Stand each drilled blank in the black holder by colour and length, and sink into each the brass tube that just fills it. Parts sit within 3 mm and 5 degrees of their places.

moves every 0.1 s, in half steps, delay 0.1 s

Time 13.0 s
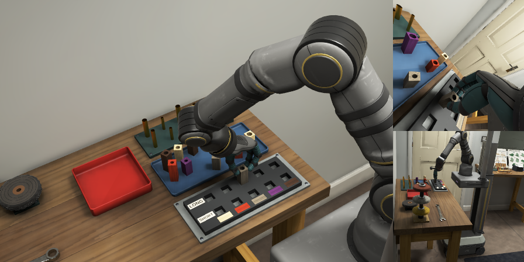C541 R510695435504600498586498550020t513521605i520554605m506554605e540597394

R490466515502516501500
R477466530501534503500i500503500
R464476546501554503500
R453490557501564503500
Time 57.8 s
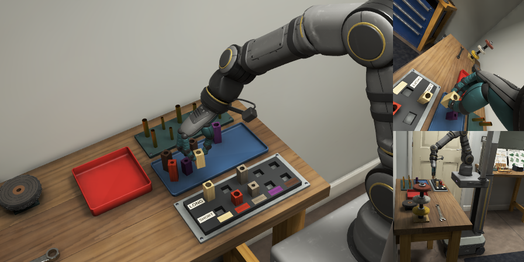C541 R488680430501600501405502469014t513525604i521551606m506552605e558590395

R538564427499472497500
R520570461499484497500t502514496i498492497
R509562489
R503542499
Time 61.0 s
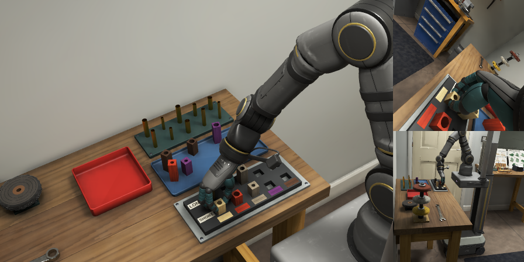C541 R496700415501600500411501454014t513525604i520551606m506552605e555592399

R502494501t500499500i500502500m500502500
R502494501t500498500i500503500m500503500
R501490503t500498500i500503500m500503500
R501482503t500492500i500509500m500508500
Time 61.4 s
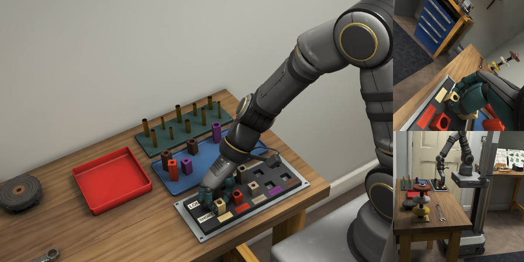C541 R496699414501600500411501454019t512522605i520554606m506554605e555592399

R498470506499498502500t500493500i500509500m500508500
R482458523499492502500t500495500
R464452546500484500500
R443452576500474500500
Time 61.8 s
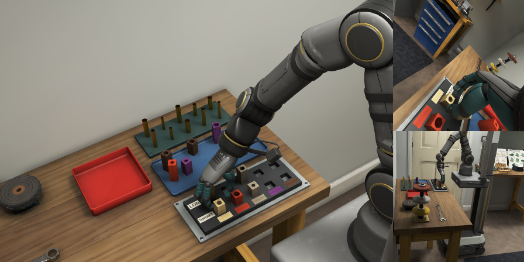C541 R495695415501600500412500452034t512516605i520562606m506562605e557591397

R429458596500468500500
R420466608499464502500
R416476611499464502500
R417486609501464503500
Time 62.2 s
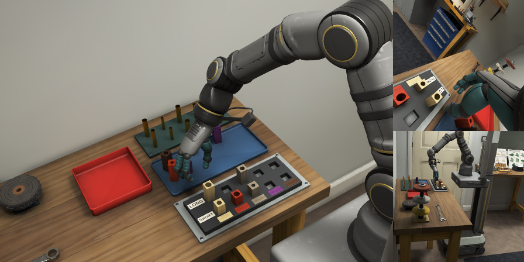C541 R483687430501600499422500437035t512515605i520563606m506563605e549597406

R423496600501466503500
R439514581502474501500
R455528557501482503500
R476532533501490503500
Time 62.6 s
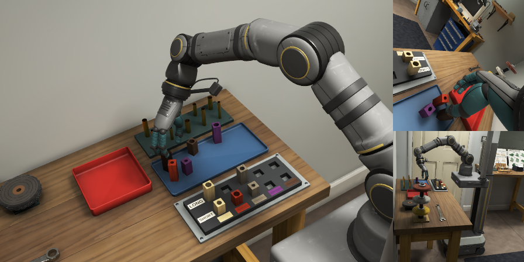C541 R470686448501600499437500422035t512515605i520563606m506563605e537615420

R490526515
R498516506
hold
R502500501502500501500
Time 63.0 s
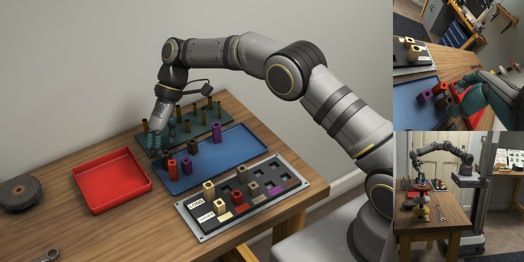C541 R466692452500600499441500419035t512515605i520563606m506563605e533624423

R502498501
hold
hold
R500510500500502500500t500504500i500495500m500497500
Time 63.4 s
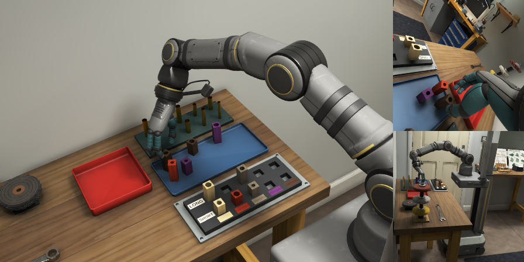C541 R466692452500600500441500419035t512515605i520563606m506563605e534624423

R500520500500504500500t500506500i500493500m500495500
R500528500t500506500i500493500m500495500
R502524501t500505500i500492500m500494500
R502516501t500505500i500492500m500494500
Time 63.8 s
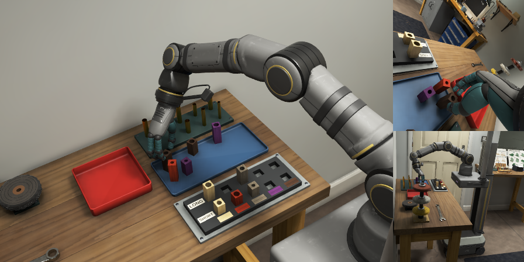C541 R466695452500600500439500420024t512521605i520557606m506558605e533624423

R502508501t500505500i500492500m500494500
Rt500505500i500492499m500494500
Rt501500500i499498499m500496500
Rt501507498i499495498m499498499
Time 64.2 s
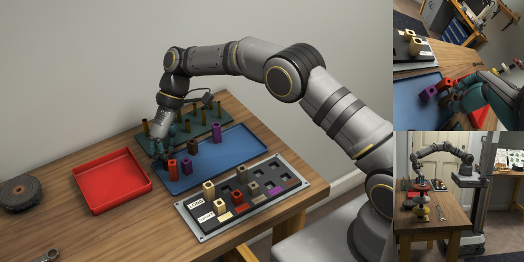C541 R466697452500600500439500420016t512523605i521550606m506552606e533625424

Rt502513496i498494498m499497498
Rt502517495i498492497m499495497
hold
Ri498490497m500494498
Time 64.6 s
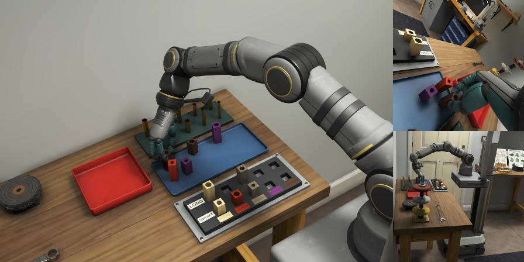C541 R466697452500600500439500420014t512524605i520550606m505552605e533625424

R502496501i499490497
R502482501
R503464499
R513436499500504500500
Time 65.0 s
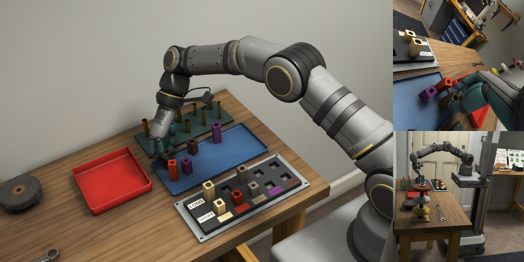C541 R466696452500600500439500420014t512524605i521550606m505552606e533625424

R531418498500508500500e527436476
R574420493500518500500e554402463
R615440488500526500500
R644468485500532500500
